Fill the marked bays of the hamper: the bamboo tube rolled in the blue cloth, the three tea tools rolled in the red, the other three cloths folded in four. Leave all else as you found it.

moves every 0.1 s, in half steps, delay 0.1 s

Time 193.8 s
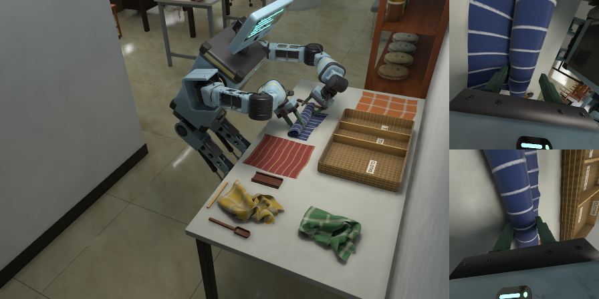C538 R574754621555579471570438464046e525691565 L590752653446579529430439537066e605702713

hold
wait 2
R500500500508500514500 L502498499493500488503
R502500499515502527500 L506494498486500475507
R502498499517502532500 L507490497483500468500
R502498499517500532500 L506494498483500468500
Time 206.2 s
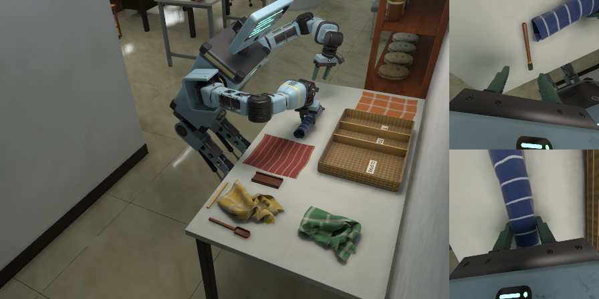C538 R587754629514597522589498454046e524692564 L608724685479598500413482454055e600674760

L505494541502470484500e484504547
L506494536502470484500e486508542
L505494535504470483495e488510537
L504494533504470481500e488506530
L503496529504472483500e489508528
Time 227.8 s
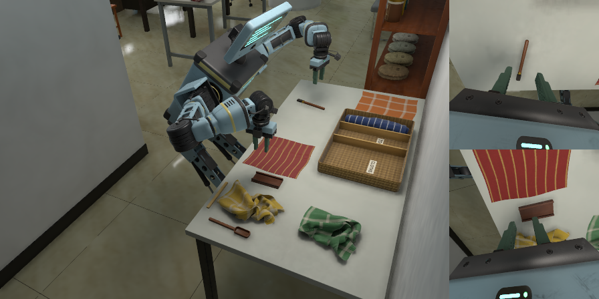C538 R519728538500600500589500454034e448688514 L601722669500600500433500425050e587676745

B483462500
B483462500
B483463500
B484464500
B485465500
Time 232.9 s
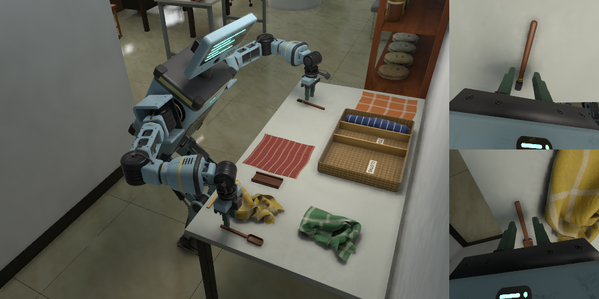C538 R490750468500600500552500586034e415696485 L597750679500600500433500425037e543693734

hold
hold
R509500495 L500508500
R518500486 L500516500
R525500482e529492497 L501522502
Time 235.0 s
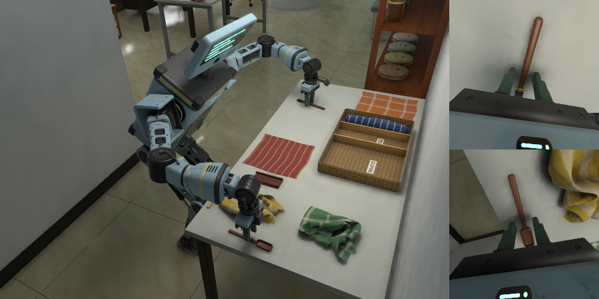C538 R507755455500600500552500586031e437696486 L597759679500600500434500425033e544695734

R503524497 L500502500
R503524497
R502514499
R500504500
hold
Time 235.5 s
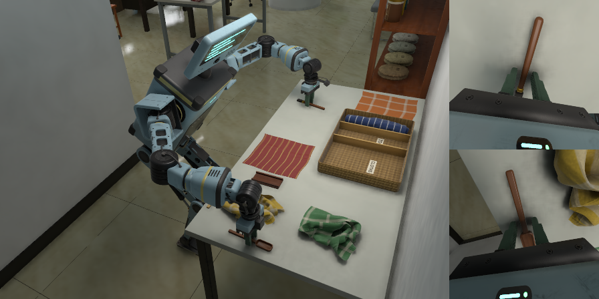C538 R508760454500600500552500586031e437698486 L597759679500600500434500425030e544695734

R500500500500500500495 L500500500500500500495
hold
R500500500500500500495 L500500500500500500495
R500500500500500500495
R500500500500500500495 L500500500500500500496
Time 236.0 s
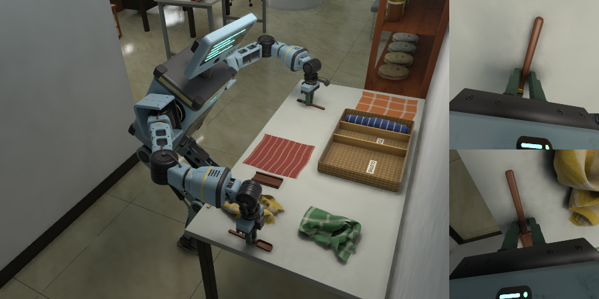C538 R508760454500600500552500586021e437698486 L597759679500600500434500425020e544695734

R500500500500500500495
R500500500500500500495 L500500500500500500495
R500500500500500500495
R500500500500500500496 L500500500500500500496
R500500500500500500496
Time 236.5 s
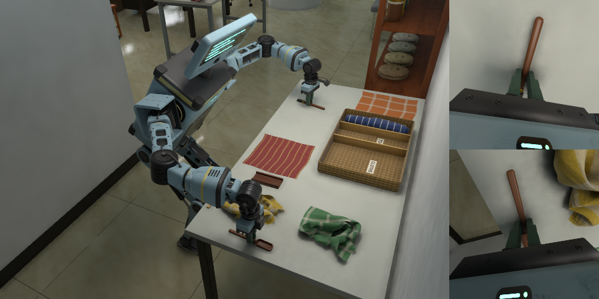C538 R508760454500600500552500586012e437698486 L597759679500600500434500425013e544695734

L500500500500500500496
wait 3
R501482502 L500490500
R501462508 L499480498
R502454516500502500500 L497476499
R504456522500504500500 L497478497500504500500
R505460530500514500500e494478502 L497476493500510500500e498498501
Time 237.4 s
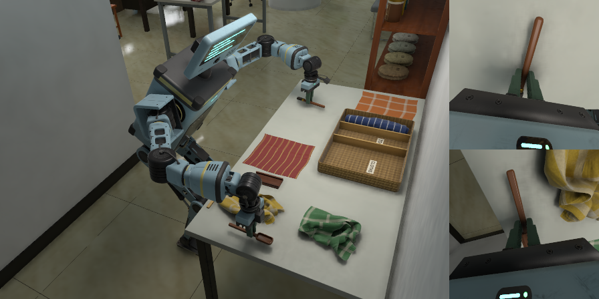C538 R508751457500600500553500585012e436695486 L597755679500600500433500426013e543694734

R507460536500522500500 L496474491500516500500e502490495
R508464544501526502500 L493476488500520500500
R511468550503528501500 L490476487500520500500
R512472558502528499500 L489476483500520500500
R511472562500528500500 L488478479500520500500
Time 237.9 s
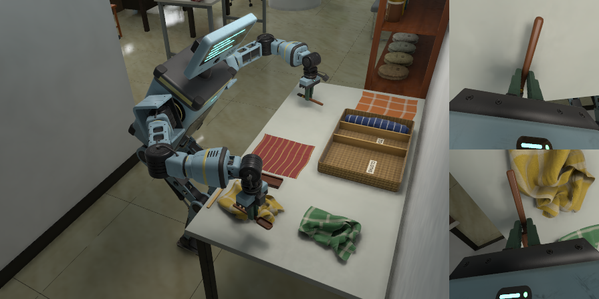C538 R511742469500600500571500570012e435690486 L595748675500600500421500438013e544692734

R513474568500530500500 L484480476500520500500
R515478571503528501500 L484480474500520500500
R516480575503528501500e515484505 L482480470500520500500
R519482581500528500500e517482506 L481484467500520500500
R518484585500528500500e520482507 L478486466500518500500
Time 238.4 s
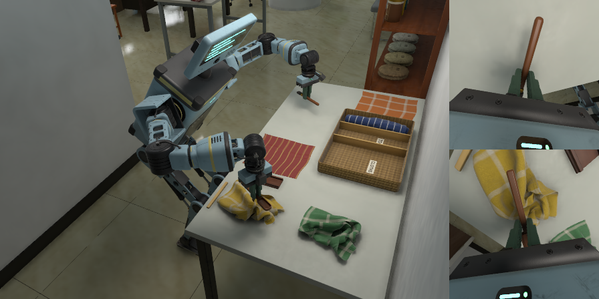C538 R515736489500600500587500549012e438687487 L590743668500600500411500454013e546690731

R519488587500528500500e527484509 L477488464500520500500
R520490589501530502500e532484511 L477490464500520500500
R521492593503530501500e539488513 L477492462500520500500
R522492595502528499500e543484516 L476492460498520501500
R519498593500528500500e543484518 L476494460498520501500
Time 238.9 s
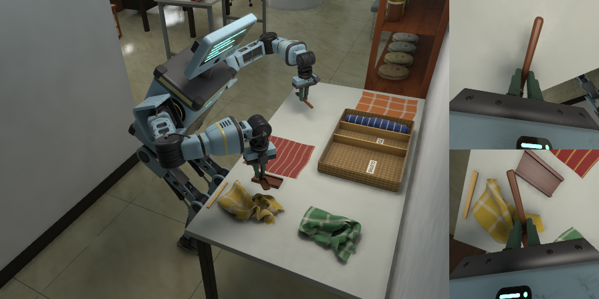C538 R520733513500600500597500524012e447683490 L584740658500600500404500471013e548688727

R519502593500528500500e547484521 L474496461500520500500
R521502593500530500500e550486524 L476498460500520500500
R522504590501530502500e554484528 L476498460500520500500
R521506588500528500500 L477500462500520500500
R521508586500528500500 L477500464500520500500
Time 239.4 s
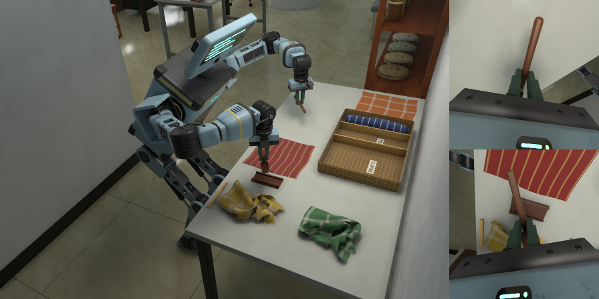C538 R526734538500600499600500498012e461678497 L577740648500600500401500490013e552686721

R519512583502528499500 L478500466500520500500
R518516579502528499500 L479502467500520500500
R516516575500530500500e547490538 L479502467500520500500e510492477
R516518569500530500500e545490538 L481502469500520500500e509486473
R516520564500528500500e542496537 L482502470500518500500
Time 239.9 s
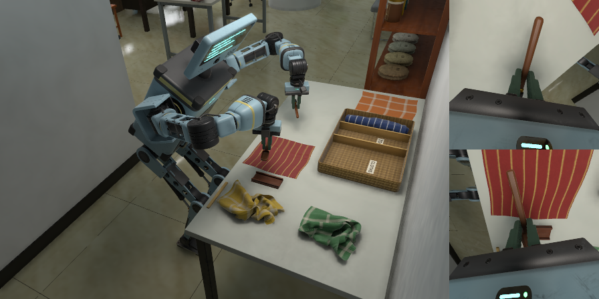C538 R531738559500600500596500471012e474677507 L572740639500600500400500508013e555684714

R514524559500528500500e540500536 L483504472498518501500
R513526555500526500500 L484504474498520501500
R513528549500518500500 L486502475500520500500
R510532543500510500500 L487502477500520500500
R509536535 L488504479500520500500
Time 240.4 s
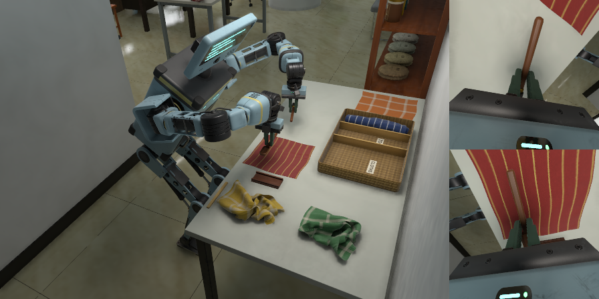C538 R534745573500600500589500454012e484679516 L568741632500600500403500526013e557683709

R509540529 L486504480500520500500
R505542519 L488504479500520500500
R502542512e513516510 L488504481500518500500
R500526504 L494502490500512500500
R501508502 L497500497
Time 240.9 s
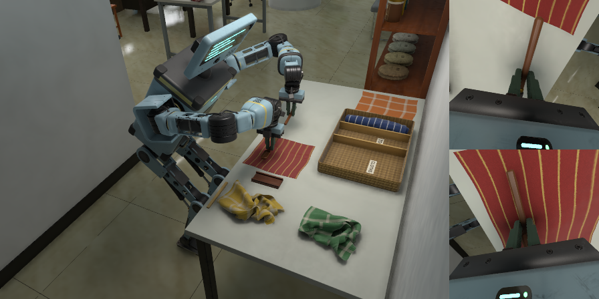C538 R535755578500600500589500454012e488683519 L565742627500600500409500541013e558683704

hold
L500500500
hold
R500508500
R500516500
R500520500
R500516500500500500510
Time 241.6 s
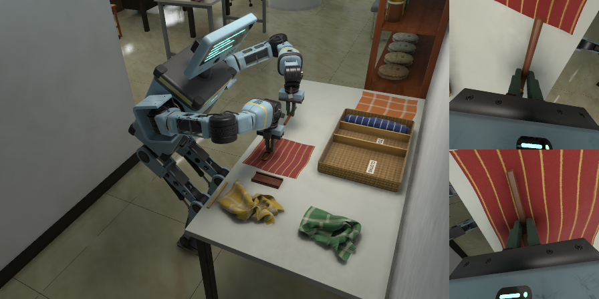C538 R535757578500600500589500454012e488685519 L565742627500600500409500542013e559683704

R500510500500500500506
hold
hold
R500500500500500500508
hold
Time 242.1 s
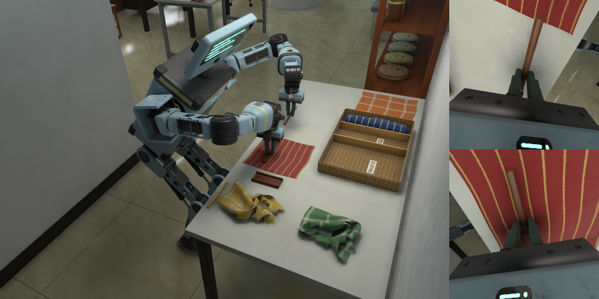C538 R535759578500600500589500454019e489685519 L565742627500600500409500542013e559683704

hold
hold
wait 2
R497484497
R493466494
R489460489
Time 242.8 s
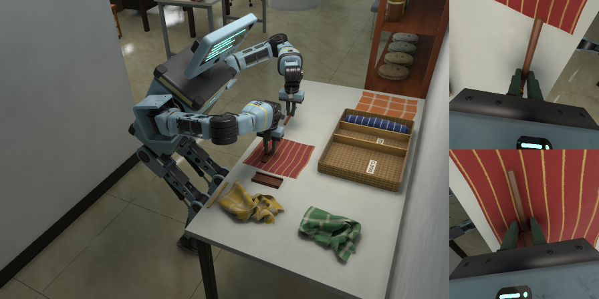C538 R535756577500600500589500454026e488684518 L565742627500600500409500542013e559683704

R485464482
R480464476e474476478
R476468471e468474474
R472470466
R467472464500500500500
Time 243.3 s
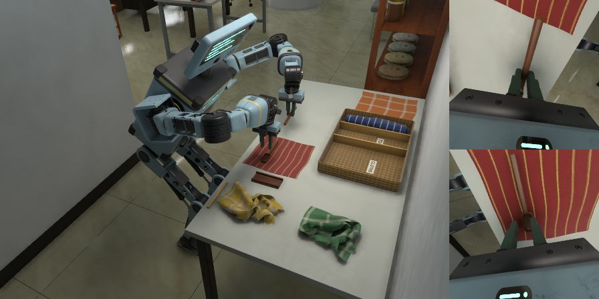C538 R529747570500600500589500453026e480678512 L565742627500600500409500542013e559683704

R462472457
R458476452 L499500496
R454478449 L492500486
R451482446e437492458 L487498473
R448486443e432498458 L484498465
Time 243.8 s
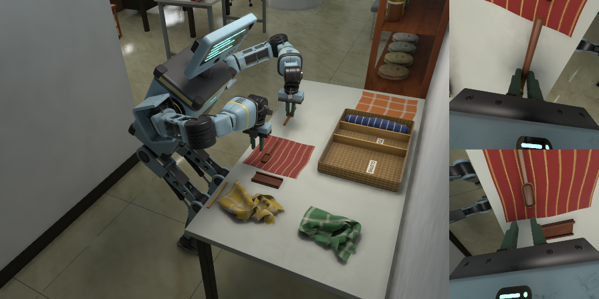C538 R518740558501600500589499454026e466676501 L563742624500600500409500542013e559683702

R447486441e425502456 L483498462
R445490440e422506459 L480500459
R444494438501500502500e419510463 L477500453
R444496438e419514467 L475500447
R446500439e418518472 L473500442
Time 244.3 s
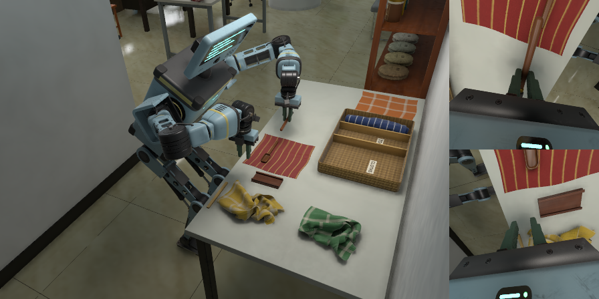C538 R503738541500600500589500453026e445678491 L558742613500600500409500542013e561681690

R447504441500500500500e418522476 L472502438
R449506445 L469504437
R452508448 L470504434
R453514450 L471508436e495496431
R457516455 L472510440e492496436
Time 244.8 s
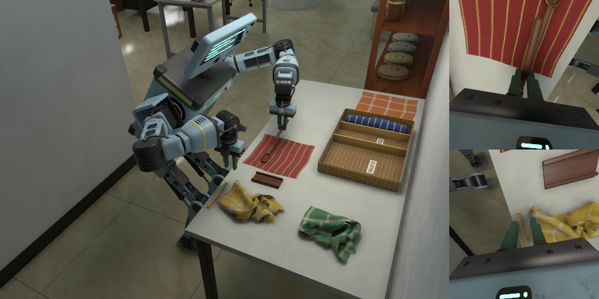C538 R489740527500600500588500453026e424685486 L550743596500600500409500542013e561680672

R462518457 L474512444e492502441
R466522462 L475514447e492506445
R470526467 L479518452
R475530473 L482520460
R479532478 L485524467
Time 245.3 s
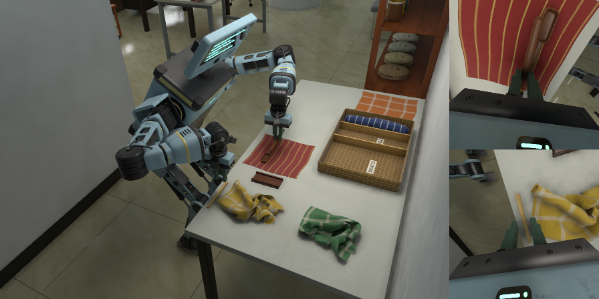C538 R480746517500600500588500453026e410692486 L543747582500600500409500542013e559682657

R485536484 L489528476
R491536488 L492528486
R496522495 L497518493
R499506498
R500500500 L500500500
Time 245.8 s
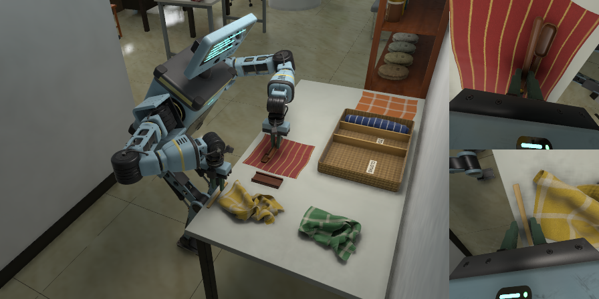C538 R478752514500600500588500453026e406696486 L542753578500600500409500542013e558685653

hold
R501502502500500500495 L500502500
R504514509 L500508500
R508526516 L500516500
R506526510 L500520500
R501522504 L500520500
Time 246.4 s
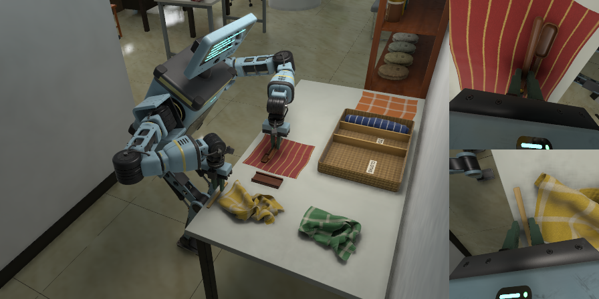C538 R479756516500600500589500453021e409696486 L542755578500600500409500542013e559687653

R500518500 L500512500
R500516500
R500510500
hold
R500500500
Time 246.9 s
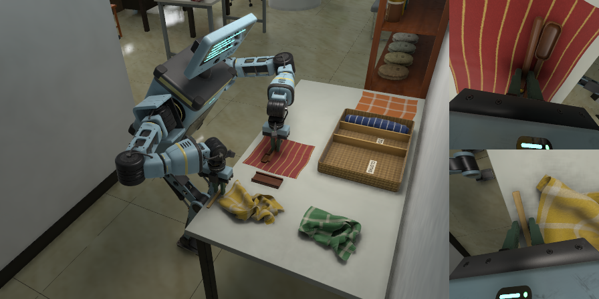C538 R479760517500600500588500453021e409697486 L542757578500600500409500542013e559688653

R500500500500500500495 L500500500500500500510
L502500499500500500506
R500500500500500500495
hold
L500500500
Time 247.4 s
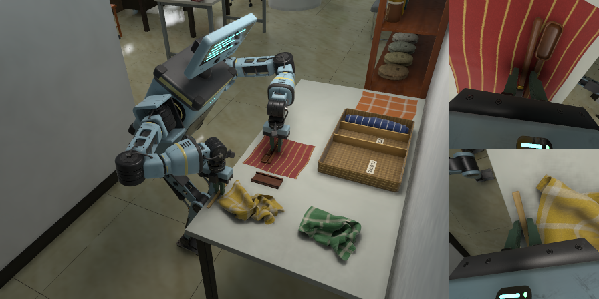C538 R479760517500600500588500453015e409697486 L542757578500600500409500542023e559688653

hold
R500500500500500500495 L500500500500500500505
L502500499
R500500500500500500497
hold
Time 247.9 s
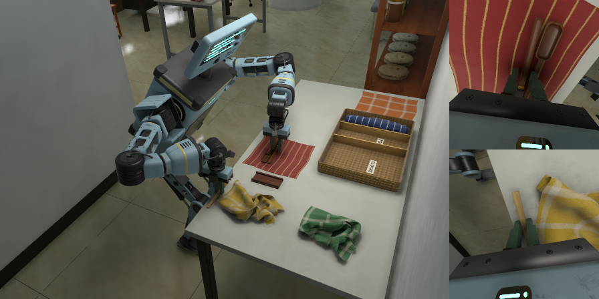C538 R479760517500600500589500453011e409697486 L542757578500600500409500542024e559688653

R500500500500500500497
R500500500500500500497
hold
R500496500 L500496500e497492497
R501482502 L501486502e497482503
R503466503e503484501 L500474506e498482507
R507458508e506476500 L501468513500502500500
R511456513 L503466518
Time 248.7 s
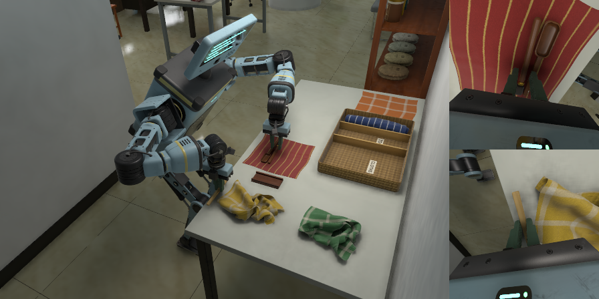C538 R480754517501600500588499453011e410694486 L542752579500600500409500542024e558684654

R514462520 L505472528
R521460526 L505472535
R528464534 L504474543500502500500
R534468538 L504478550
R541472544 L505482556
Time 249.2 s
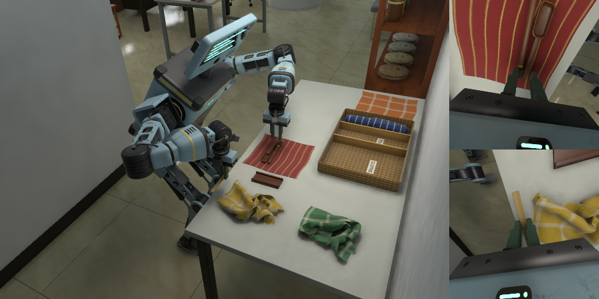C538 R486744525500600500588500453011e420688485 L543745590500600500410500543024e560681665

R545476549e569464507 L504486561e504484559
R549480554 L504488565
R550484558 L504492565500502500500
R553488559 L503496563
R554492563e584474528 L501500564
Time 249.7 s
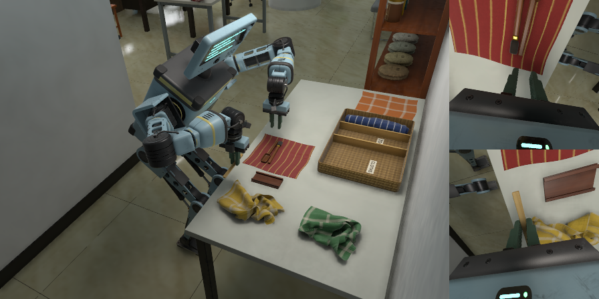C538 R499739539500600500589500454011e441680489 L544742606500600499410501544024e561679682

R557494564e584472534 L500502562503502501500
R557498564 L499502558
R557502564 L499504552500502500500
R556504562 L497506546
R556504562 L497506542
